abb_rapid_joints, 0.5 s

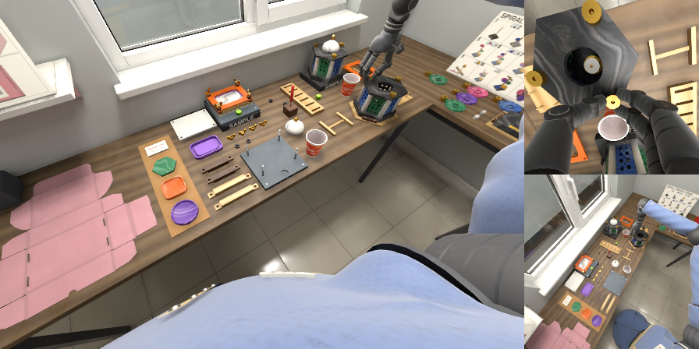R joints 108 51 -117 63 -83 15 8, 873 -653 154, 1 -1 -100, -6 100 -1, 13, tips 0 -19 177, 15 17 178, -15 16 178. Torso joints 606. Base. Camera 127 -22 649, 55 -10 -83, -19 -98 0
MoveAbsJ [108.2,50.8,-117.3,63.3,-83.1,15.0,7.5], vmax, fine, tool0;
g_MoveTo 13.1;
Set_thumb [0.0,-19.1,177.0];
Set_index [15.2,17.2,177.6];
Set_middle [-15.2,15.6,177.8];
Set_torso [605.7];
Set_base [0.0,0.0,0.0];

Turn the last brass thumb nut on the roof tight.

MoveAbsJ [106.7,51.4,-114.2,63.2,-84.5,13.6,61.4], vmax, fine, tool0;
g_MoveTo 0.4;
Set_thumb [0.0,-8.0,172.9];
Set_index [15.2,12.3,176.6];
Set_middle [-15.2,10.7,175.8];
Set_torso [606.6];
